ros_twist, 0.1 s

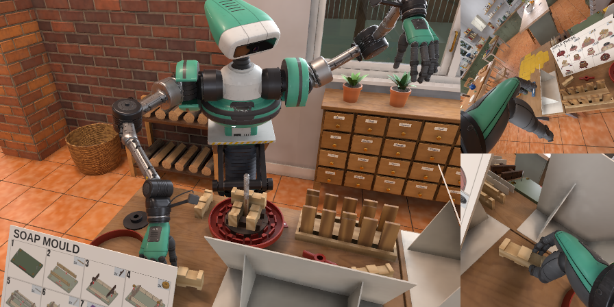R 699 -222 869, 6 20 -98, 97 -23 1, 23, tips 15 27 124, 24 64 125, 6 65 125, -10 40 58, -21 40 53. L 414 431 1305, 0 0 -100, -100 0 0, 96, tips 15 12 123, 21 -106 124, 4 -106 125, -13 -107 122, -28 -104 102. Base. Camera 1321 -72 1598, -86 2 -51, 3 100 -2

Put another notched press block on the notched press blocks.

right_twist: {linear: {x: -0.195, y: 0.121, z: 0.154}, angular: {x: 0.03, y: 0.01, z: -0.12}}
right_gripper: {position: 0.008}
right_thumb: {thumb_x: 0.000, thumb_y: 0.000, thumb_z: 0.000}
right_index: {index_x: 0.000, index_y: 0.000, index_z: 0.000}
right_middle: {middle_x: 0.000, middle_y: 0.000, middle_z: 0.000}
right_ring: {ring_x: 0.000, ring_y: 0.000, ring_z: 0.000}
right_little: {little_x: 0.000, little_y: 0.000, little_z: 0.000}
left_twist: {linear: {x: 0.000, y: 0.000, z: 0.000}, angular: {x: 0.00, y: 0.00, z: 0.00}}
left_gripper: {position: 0.096}
left_thumb: {thumb_x: 0.000, thumb_y: 0.000, thumb_z: 0.000}
left_index: {index_x: 0.000, index_y: 0.000, index_z: 0.000}
left_middle: {middle_x: 0.000, middle_y: 0.000, middle_z: 0.000}
left_ring: {ring_x: 0.000, ring_y: 0.000, ring_z: 0.000}
left_little: {little_x: 0.000, little_y: 0.000, little_z: 0.000}
cmd_vel: {linear: {x: 0.000, y: 0.000}, angular: {z: 0.00}}
